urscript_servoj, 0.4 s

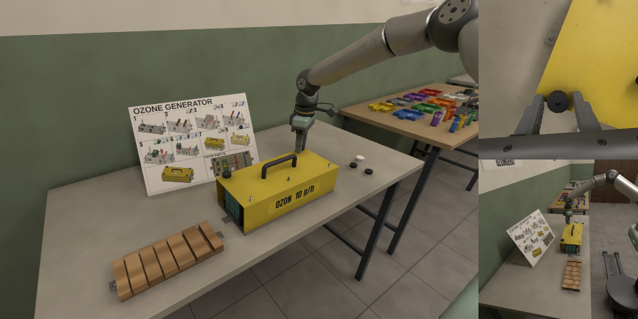R joints 26 54 28 74 -27 58 -22, 666 -104 118, 0 0 -100, -48 88 0, 38. Torso joints 574. Base. Camera 129 468 511, 74 -44 -51, -52 -85 -1
servoj([0.4493, 0.9405, 0.4957, 1.2947, -0.4650, 1.0201, -0.3813])
rq_move(168)
set_torso([0.574])
set_base([0.000, 0.000, 0.0000])

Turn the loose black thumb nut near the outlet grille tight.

servoj([0.5460, 0.9953, 0.6849, 1.2935, -0.6465, 1.0758, -1.1835])
